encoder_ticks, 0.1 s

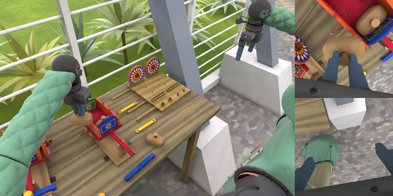R joints 127 86 -96 134 -66 110 -128, 450 -439 301, 0 0 -100, 0 -100 0, 110. L joints 110 59 -98 109 -77 95 -9, 715 327 230, 0 0 -100, -86 -51 0, 18. Torso joints 553. Base. Camera 103 526 833, 54 -50 -67, -68 -73 0
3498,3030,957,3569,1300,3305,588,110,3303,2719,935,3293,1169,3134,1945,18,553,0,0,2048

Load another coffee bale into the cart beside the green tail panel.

3498,3031,957,3569,1301,3305,588,110,3304,2660,937,3241,1179,3133,2128,0,553,0,0,2048
